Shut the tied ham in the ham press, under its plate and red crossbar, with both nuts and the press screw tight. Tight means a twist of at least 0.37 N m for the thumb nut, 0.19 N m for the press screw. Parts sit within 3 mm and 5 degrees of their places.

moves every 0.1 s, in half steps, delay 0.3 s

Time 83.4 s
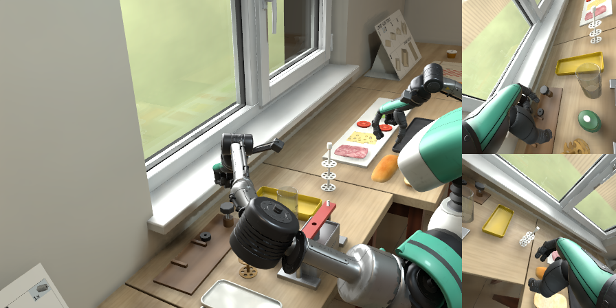C527 R609661590501600500431501572044t515518624i523576625m506577625r490540566l478539560e700653562 L495672537500600498530498405042t515492625i515414625m507456574r490460566l479461559e510625430

L466524527498418504500e519498577
L467528526498420504500
L467530526498420504500
L466534527498418504500e526532597
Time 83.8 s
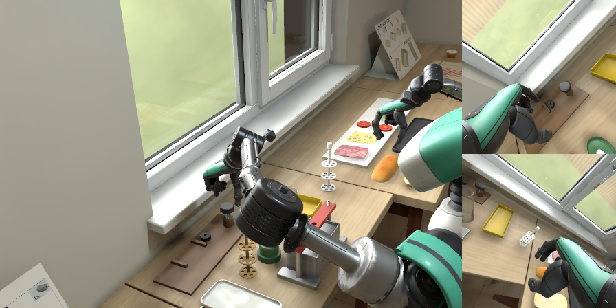C527 R609661590501600500431501572044t515518624i523576625m506577625r490540566l478539560e700653562 L487676542501600498578498437042t515492625i515414625m507456574r490460566l479461559e512622440

L467542526500418503500
L467554526500420503500
Re501500502 L470562527500426503500e535588603
L480570520500446503500e529590578
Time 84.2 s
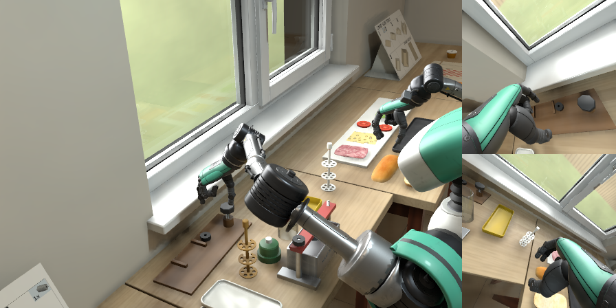C527 R609661590500600500431500572044t515518624i523576625m506577625r490540566l478539560e700653562 L480682548501600498599499490042t515492625i515414625m507456574r490460566l479461559e517625459

L489572508501466504500e517568544
L497554502502486503500
L500536497502496503500
L502516499
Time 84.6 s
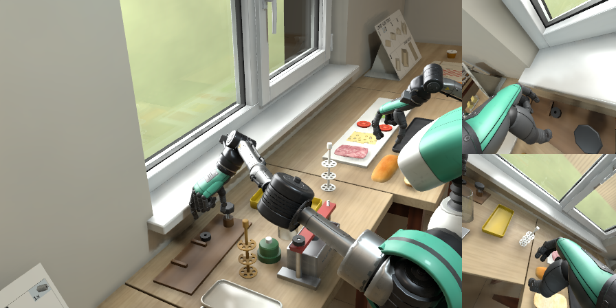C527 R609661591501600500431501572044t515518624i523576625m506577625r490540566l478539560e700653562 L474695552501600499594499535042t515492625i515414625m507456574r490460566l479461559e523641478

hold
L500500500
hold
hold
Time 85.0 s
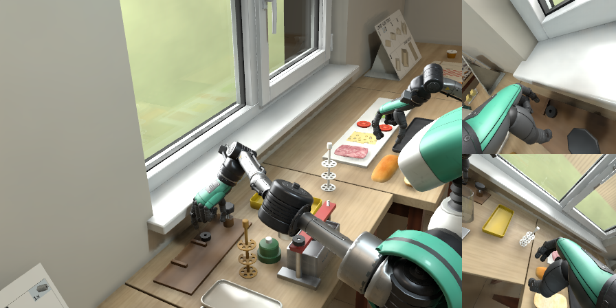C527 R609661590501600500431501572044t515518624i523576625m506577625r490540566l478539560e700653562 L474702552499600501592501538042t515492625i515414625m507456574r490460566l479461559e523646480

hold
L495516504500498500500
L491536509
L493546510499498498500
L496542508
L498534504
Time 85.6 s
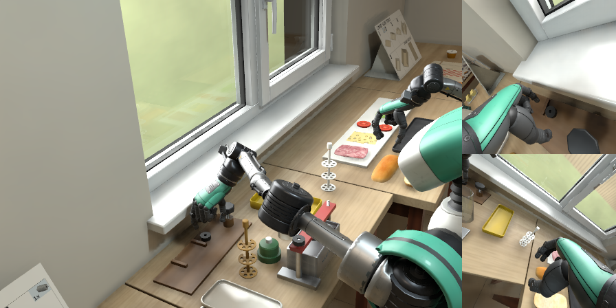C527 R609661590500600500431501572044t515518624i523576625m506577625r490540566l478539560e700652562 L473703552499600501592501539042t515492625i515414625m507456574r490460566l479461559e523646481

L500524500
L499512498
hold
hold
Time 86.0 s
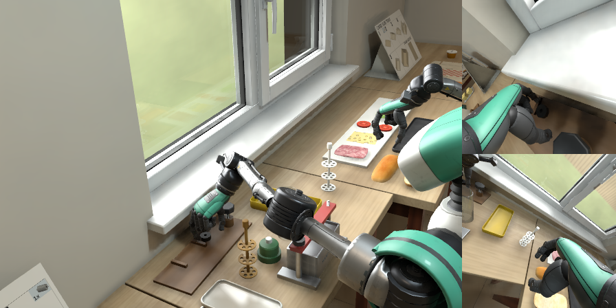C527 R609661591501600500431501572044t515518624i523576625m506577625r490540566l478539560e700653562 L472711554500600500592500539042t515492625i515414625m507456574r490460566l479461559e526653484

hold
L500502500
L502498499499502496500
L502496496500516497500
L505498494500532497500
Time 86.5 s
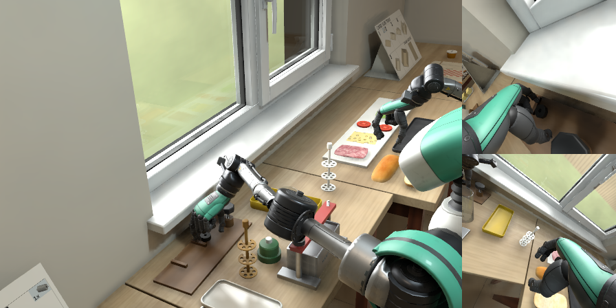C527 R609661590500600500431501572044t515518624i523576625m506577625r490540566l478539560e700653562 L472712554499600500592501540042t515492625i515414625m507456574r490460566l479461559e526654484

L505498494502540499500
L506500495502538499500
L505504496502526499500
L502506499
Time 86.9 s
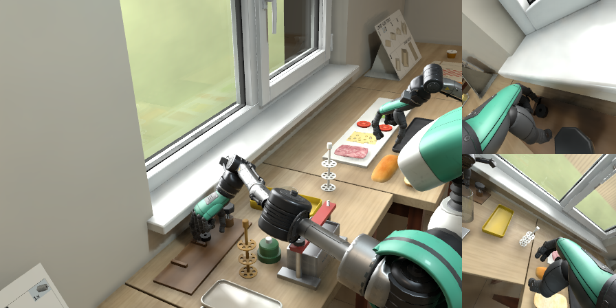C527 R609661591501600500431501572044t515518624i523576625m506577625r490540566l478539560e700653562 L473712554500600500596500529042t515492625i515414625m507456574r490460566l479461559e522651480

hold
L500502500
hold
hold
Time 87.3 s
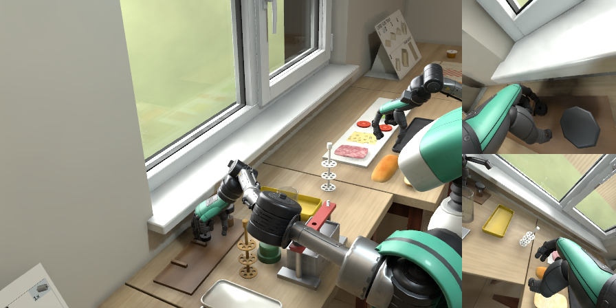C527 R609661590500600500431501572044t515518624i523576625m506577625r490540566l478539560e700653562 L474713553500600500599500511042t515492625i515414625m507456574r490460566l479461559e517648473

hold
hold
L499500498
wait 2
L500500500
hold
Li500502500
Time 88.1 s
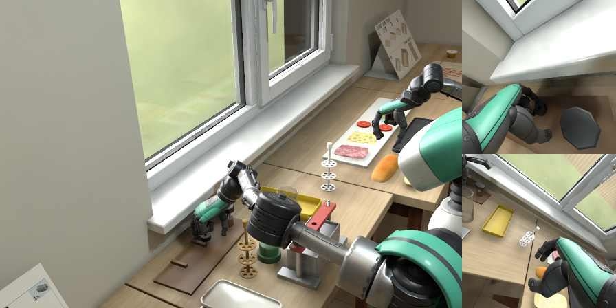C527 R609661590501600500431501572044t515518624i523576625m506577625r490540566l478539560e700653562 L473713553500600500599500511042t515492625i515414625m507456574r490460566l479461559e516648473

Lt500494500i500508500
L500500500t500491500i500512500
Lt500491500i500512500
Lt500491500i500512500
Lt500491500i500513500
Lt500491500i501513500
Lt500489500i500506500
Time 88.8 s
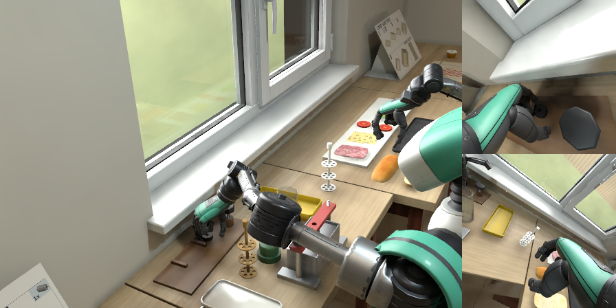C527 R609661590501600500431501572044t515518624i523576625m506577625r490540566l478539560e700653562 L473713553500600500599500511029t515485625i515425626m507456574r490460566l479461559e517648473

Lt500498499
Lt500492498i501508497m499500499r500499499l500500499
Lt501487496i503516494m500500497r500500497l500500497
Lt502482495i503519493l501500497
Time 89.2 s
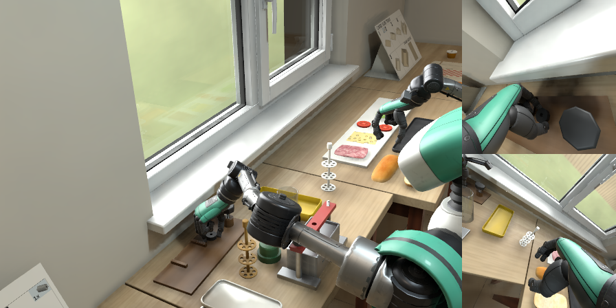C527 R609661590501600500431501572044t515518624i523576625m506577625r490540566l478539560e700653562 L473713553500600500599500511016t515477625i515436626m507456574r490460566l479461559e517648473

Li503517494m500500497r500500497
L502494499t502481495i503517495m500500497r500500497l501499497
L502474499m500500497
L506448498m500500497r500500497
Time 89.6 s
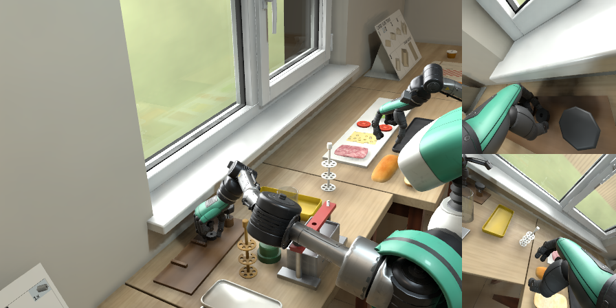C527 R609661590501600500431501572044t515518624i523576625m506577625r490540566l478539560e700653562 L473713553500600500599500511015t515477625i516438625m507456572r490460564l479461557e517648473

L522424499i502518494m500500497r500500497l500500498
L540408498498498501500
L562406497m500500497r500499497l500500498
L575414495
